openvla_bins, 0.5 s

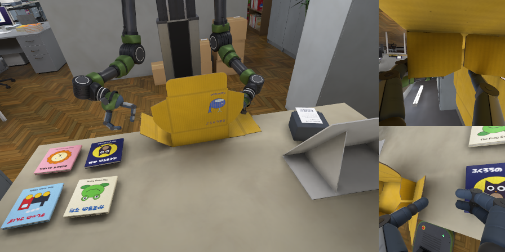R -261 -1 841, 51 86 5, -86 51 -5, 46, tips 0 -32 130, 12 31 130, -12 31 131. L 134 -66 941, -90 44 5, 21 52 -83, 126, tips 0 63 149, 12 -62 149, -12 -102 130. Base. Camera 595, -8 -79 -61

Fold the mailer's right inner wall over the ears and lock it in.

123 126 158 123 128 127 93 128 128 128 128 128 128 128 128 128 128 128 128 128 128 128 230 128 128 128 128 128 128 128 128 128 128 128 128
